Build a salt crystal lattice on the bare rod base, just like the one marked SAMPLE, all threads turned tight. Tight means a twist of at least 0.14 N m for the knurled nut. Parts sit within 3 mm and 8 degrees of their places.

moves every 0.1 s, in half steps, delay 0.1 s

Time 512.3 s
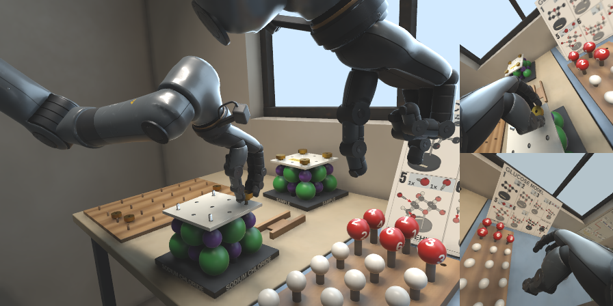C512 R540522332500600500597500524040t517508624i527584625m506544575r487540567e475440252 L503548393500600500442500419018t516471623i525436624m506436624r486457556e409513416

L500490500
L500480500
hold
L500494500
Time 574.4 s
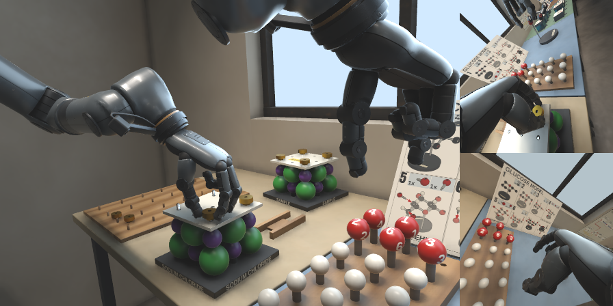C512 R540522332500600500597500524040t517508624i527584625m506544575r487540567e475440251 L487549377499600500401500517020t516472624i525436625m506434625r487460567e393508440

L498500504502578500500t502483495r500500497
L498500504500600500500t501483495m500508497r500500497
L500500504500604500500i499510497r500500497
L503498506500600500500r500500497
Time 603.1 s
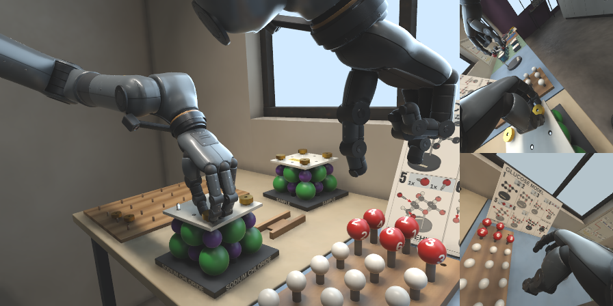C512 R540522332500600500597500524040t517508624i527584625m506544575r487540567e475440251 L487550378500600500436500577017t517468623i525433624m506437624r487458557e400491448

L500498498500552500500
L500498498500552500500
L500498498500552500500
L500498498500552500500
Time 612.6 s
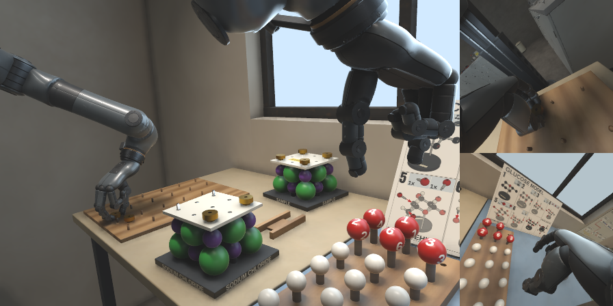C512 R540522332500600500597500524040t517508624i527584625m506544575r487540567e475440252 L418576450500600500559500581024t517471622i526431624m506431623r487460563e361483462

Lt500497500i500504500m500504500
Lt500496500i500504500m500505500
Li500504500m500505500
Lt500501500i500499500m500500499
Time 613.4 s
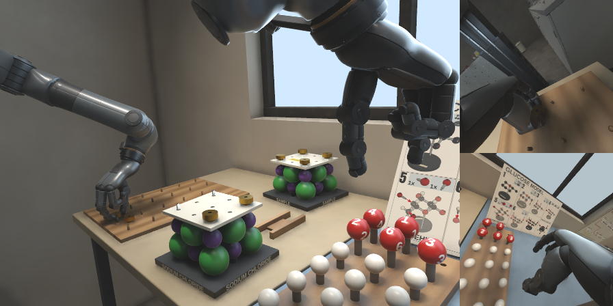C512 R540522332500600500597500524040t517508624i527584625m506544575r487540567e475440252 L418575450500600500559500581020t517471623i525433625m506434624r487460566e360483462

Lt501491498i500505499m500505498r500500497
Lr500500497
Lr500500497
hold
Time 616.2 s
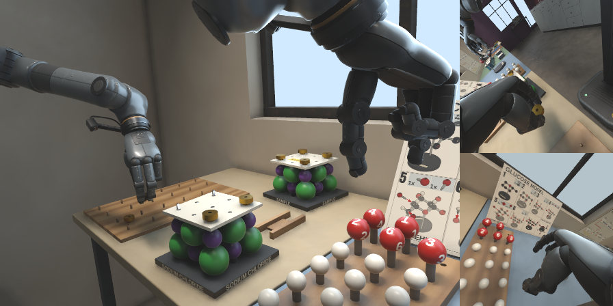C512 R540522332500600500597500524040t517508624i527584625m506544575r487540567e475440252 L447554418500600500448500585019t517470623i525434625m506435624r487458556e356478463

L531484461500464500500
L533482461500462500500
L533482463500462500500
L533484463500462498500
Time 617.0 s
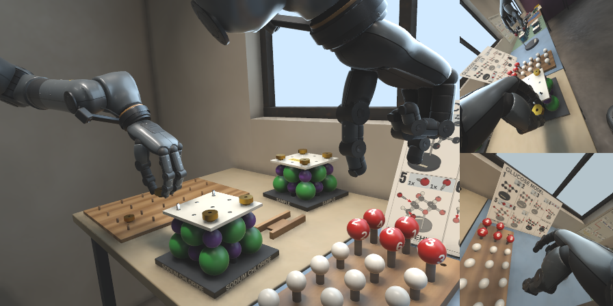C512 R540522332500600500597500524040t517508624i527584625m506544575r487540567e475440252 L462546402499600500410500544019t517470623i525434625m506435624r487458556e362491459

L531484465502462500500
L527486469502462500500
L522490474500466500500
L518504478500478500500
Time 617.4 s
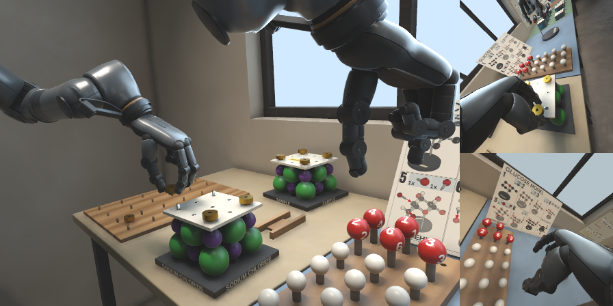C512 R540522332500600500597500524040t517508624i527584625m506544575r487540567e475440252 L468543395500600500401500517019t517470623i525434625m506435624r487458556e370501453

L513516485500490500500
L507514491
hold
hold
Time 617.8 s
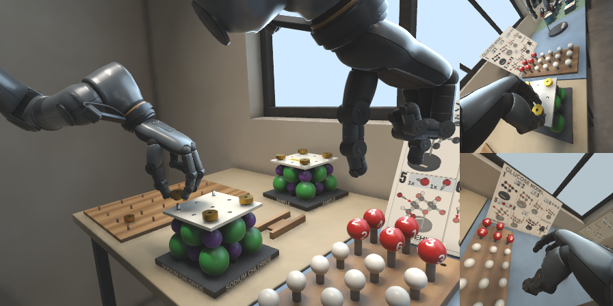C512 R540522332500600500597500524040t517508624i527584625m506544575r487540567e475440252 L471545392499600499400499510019t517470623i525434625m506435624r487458556e374506449

hold
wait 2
L498502502502500498500
L496504502
L496504502
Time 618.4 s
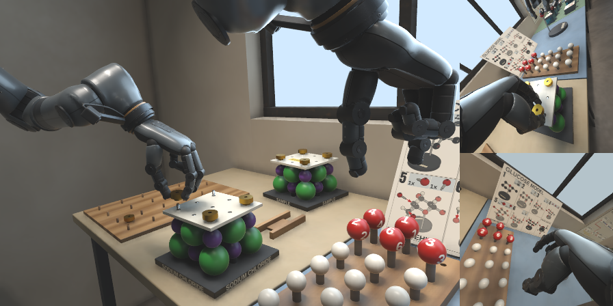C512 R540522332500600500597500524040t517508624i527584625m506544575r487540567e475440252 L470546393500600500401500510019t517470623i525434625m506435624r487458556e374506449

L498504502
L498506502
L500508502
L500508500
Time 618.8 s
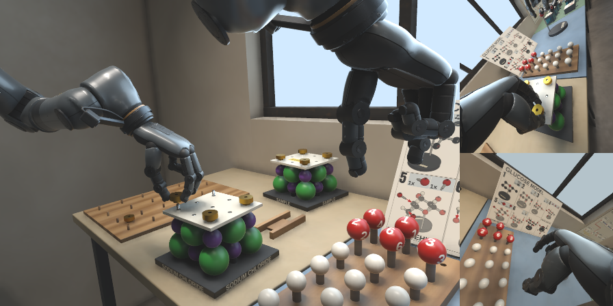C512 R540522332500600500597500524040t517508624i527584625m506544575r487540567e475440252 L470547393500600500401500510019t517470623i525434625m506435624r487458556e373506449

L500508500
L498508500
L498508500t500492498i500506499m500504500r500499500
L500508500
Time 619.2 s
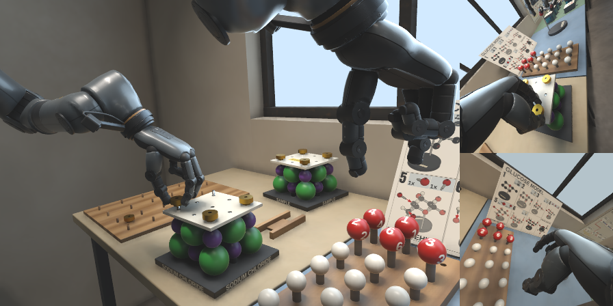C512 R540522332500600500597500524040t517508624i527584625m506544575r487540567e475440252 L470549393500600500401500510019t517470623i525433625m506435624r487458556e372507449

L500506500
L498504500
L498500500
hold
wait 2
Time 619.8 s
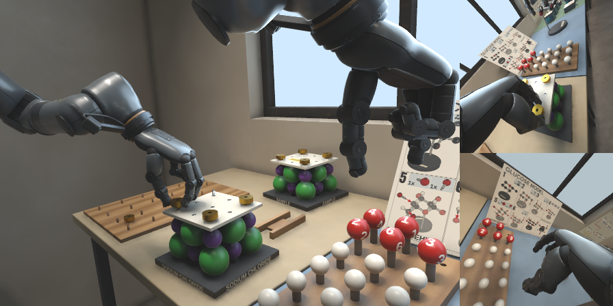C512 R540522332500600500597500524040t517508624i527584625m506544575r487540567e475440252 L470549393501600500401501510019t517470623i525434625m506435625r486457556e372507449

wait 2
L498500500500522500500t501490497i500507498m500505497
L498500502500550500500t501485495i499509497m500508496
L498500502500576500500t501484495
L498500502500596500500
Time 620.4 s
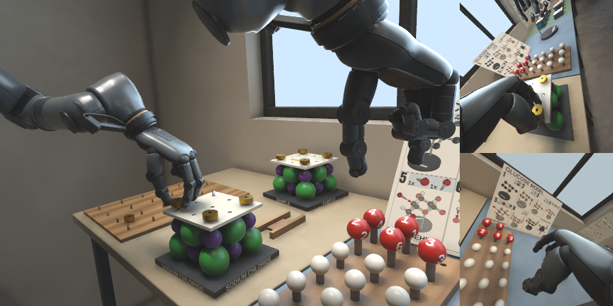C512 R540522332500600500597500524040t517508624i527584625m506544575r487540567e475440252 L470549393501600501404500527018t517469623i525434625m506436624r486457556e372503452

L498500502498602500500i499510497
L498500504498600500500
L500500504500600500500e568462494
L498498502500604500500
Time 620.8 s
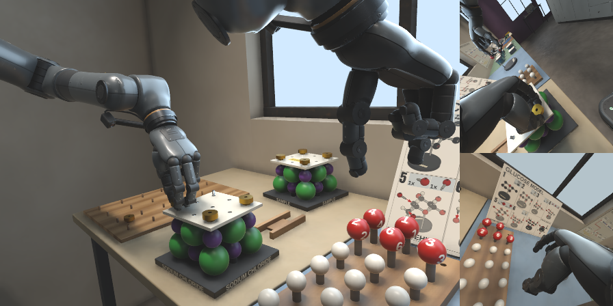C512 R540522332500600500597500524040t517508624i527584625m506544575r487540567e475440251 L470550393501600501445500583017t516468623i525433624m506435624r486457556e382486458

L498498500498608502500
L498498500498612502500
L498498500500614502500t503486496
L498498500500612500500e591488438
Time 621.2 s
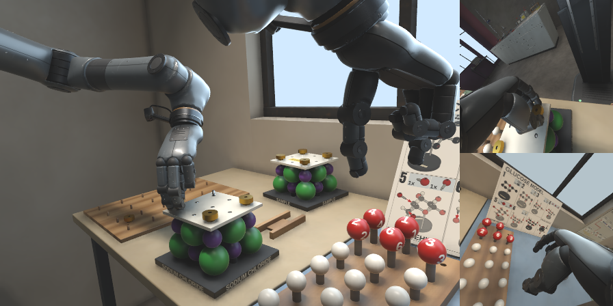C512 R540522332500600500597500524040t517508624i527584625m506544575r487540567e475440251 L471550394501600499521500598017t515469623i525434624m506435624r486457556e400484451

L498498500500598500500t502492498i500505499m500504499
L496498500502578500500t500499500i500499500m500499500
L496498502502538500500t499500500m500498500
L496500502502488500500t500500499i500498500m500497500
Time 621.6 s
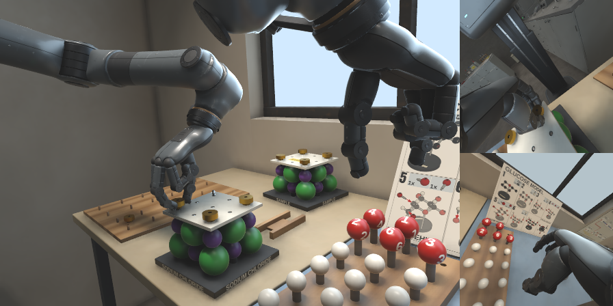C512 R540522332500600500597500524040t517508624i527584625m506544575r487540567e475440252 L471549393500600499580501560019t516471623i525434624m506435624r486457556e415482440

L498500500502442500500t500501499i500497500m500497500e467504533
L498500500500410500500
L498500500500392500500i500499500
L498500502500386500500t500501500i500501500e409504560
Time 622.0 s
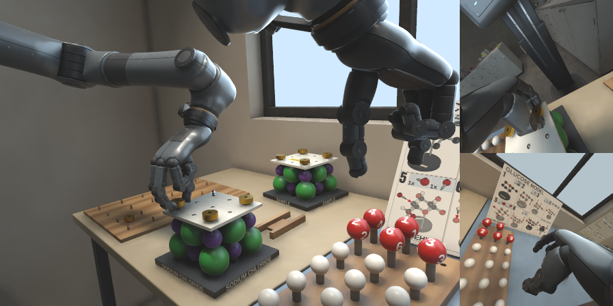C512 R540522332500600500597500524040t517508624i527584625m506544575r487540567e475440252 L470549393500600500556500583024t515473623i526431624m506432624r486457556e409483445

L498498500498386500500r500501502
L498500500498390498500
L500500498500392498500
L500500498500396498500e421534515
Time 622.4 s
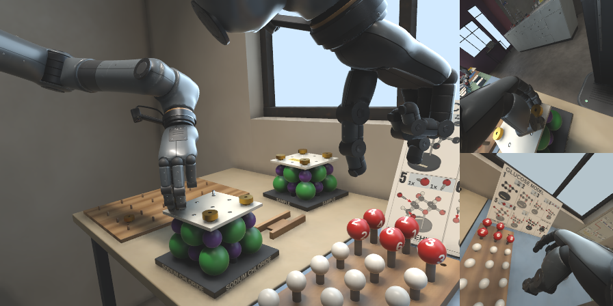C512 R540522332500600500597500524040t517508624i527584625m506544575r487540567e475440252 L470550394499600501478499598025t515473623i525432624m506430625r487458558e390484456

L500498498498400498500t502499501i500499500m500501500r500502509e425562497
L500498496498398498500t502497501m500499500
L502496496500398496500
L502496496500412496500t500496500
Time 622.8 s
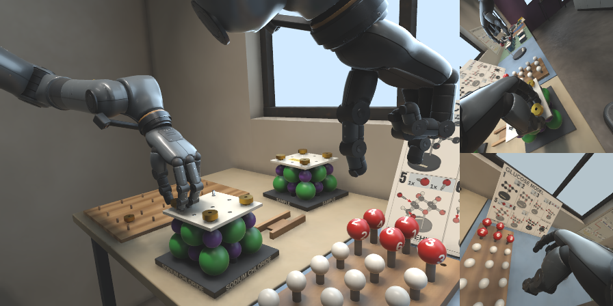C512 R540522332500600500597500524040t517508624i527584625m506544575r487540567e475440251 L470550393498600501417498556025t516473623i526430624m506431625r487460565e376494456

L502496498500438496500t500498499i500502500m500503499r500499500
L502498498500486498500t501492497i500505499m500506498r500500497
L500498498500534498500t502485495i499508498m500509497
L500498502500574498500t502484495i499508498m500508498r500500497
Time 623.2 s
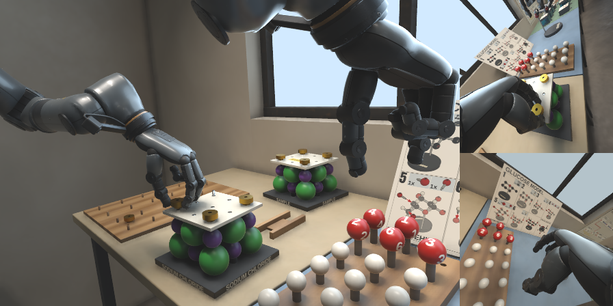C512 R540522332500600500597500524040t517508624i527584625m506544575r487540567e475440252 L470550393500600500402500517020t517469623i525432624m506433624r487460566e372505450

L500498502500596500500m500506499r500500497
L500498502500600500500t501486496i499508498r500500497
L500498502498598500500m500506498r500500497e561434513
L500498502498600500500r500500497
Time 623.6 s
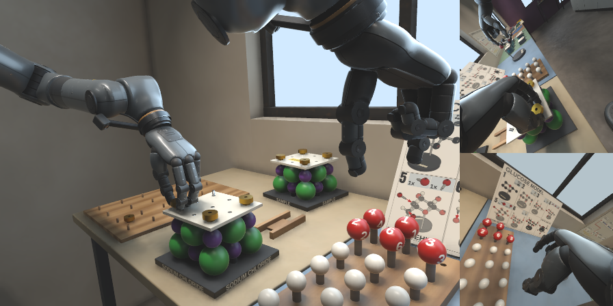C512 R540522332500600500597500524040t517508624i527584625m506544575r487540567e475440252 L470550393500600501431499572018t517467622i525432624m506434624r487460562e380488458

L500498500498604500500
L500496500498608500500r500499497
L500496498500610500500
L500498498500614500500
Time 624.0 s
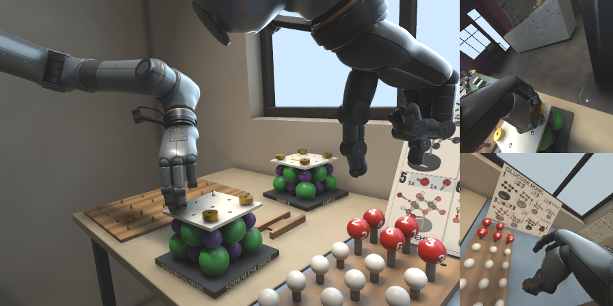C512 R540522332500600500597500524040t517508624i527584625m506544575r487540567e475440251 L470550394501600500500500600018t516467623i525432624m506434624r487460559e395484454

L498498498500612500500r500499499e589488438
L496496498500600500500t501493498i500504499m500503499
L496496498502578500500t500499500i500499500m500499500r500500501
Lt500500499i500498500r500501501
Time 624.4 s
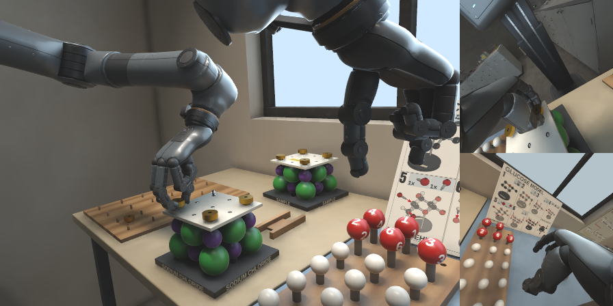C512 R540522332500600500597500524040t517508624i527584625m506544575r487540567e475440251 L471550393500600498572501570018t516469623i525433624m506435624r487458557e412483442

L496498500502488500500t500500499i500497500m500498500
L496500502502442500500t500500499m500497500e467504533
L498500502502410500500i500499500m500498500
L498500502500392500500t501498500i500502500
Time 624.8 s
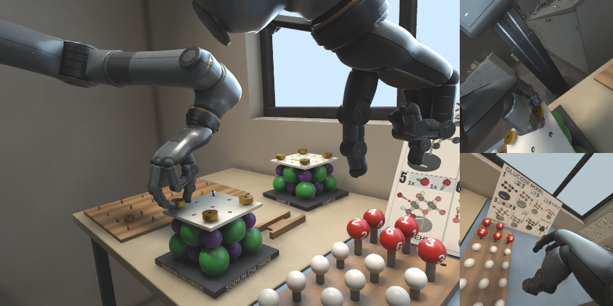C512 R540522332500600500597500524040t517508624i527584625m506544575r487540567e475440252 L470549393500600499571500571024t515472623i526430624m506432624r487459558e412483442

L496500502500386500500m500501500e409506562
L496500500500386500500
L498500500500388498500m500501500
L500500500500392498500
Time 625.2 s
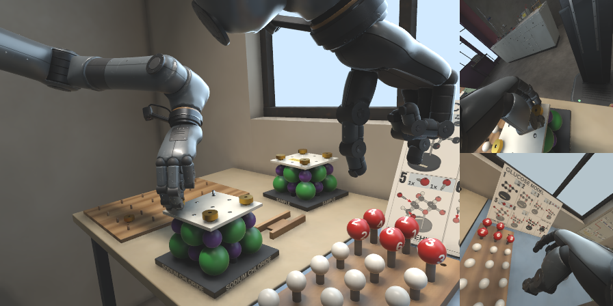C512 R540522332500600500597500524040t517508624i527584625m506544575r487540567e475440251 L470550394499600501498499600022t516471623i525432624m506431624r487459558e395484454

L500500498498398498500e419536513
L498500498498400498500t501500501i500498501m500500501r500501509
L498500498500400496500t501500500i500499500m500501500e436578480
L500498496500402496500t501493499i500504500m500504499r500500505
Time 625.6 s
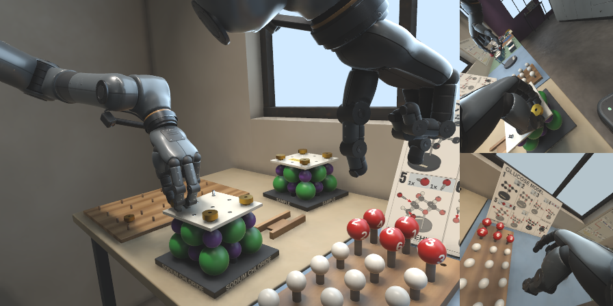C512 R540522332500600500597500524040t517508624i527584625m506544575r487540567e475440251 L470550393498600501429498571023t516471623i526431624m506431624r487460560e379490458

L502496496500414496500t501487496i499508498m500507497r500499498
L502496498500432496500t501485495i499508498m500508497r500500497
L502496498500460498500t502485495i499509498m500508497r500500497
L502496500r500500497
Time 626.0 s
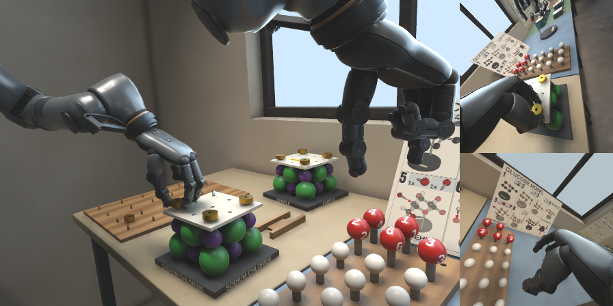C512 R540522332500600500597500524040t517508624i527584625m506544575r487540567e475440251 L470550393500600500401500516018t517468623i525433624m506433624r487460563e372505450

hold
Lm500507498r500500497
Lt502485495
L502496500502502498500r500499497
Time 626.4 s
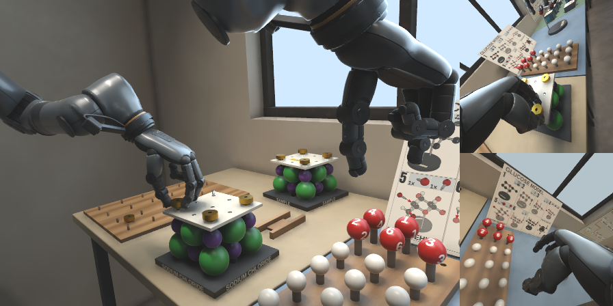C512 R540522332500600500597500524040t517508624i527584625m506544575r487540567e475440251 L470550393500600500400500510017t517468623i525433625m506434624r487460560e372507449

L502498500500520498500
L500498502500546500500
L500498502500574500500m500506498r500499499
L500498502500594500500
